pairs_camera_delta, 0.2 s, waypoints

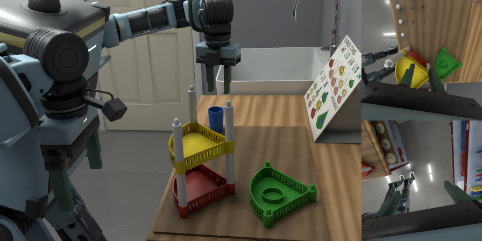R -159 96 668, 7 91 41, -18 42 -89, 110. L 105 -89 1139, 6 91 42, 89 14 -44, 36. Base. Camera 676, -7 -91 -41

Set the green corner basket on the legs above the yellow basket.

R: position x=+0 y=+0 z=+0 | L: position x=+37 y=+40 z=+1 rotation rx=-1.1 ry=-12.0 rz=-6.1 grip=-1 | base forward=+0 left=+0 turn_left=+0.0
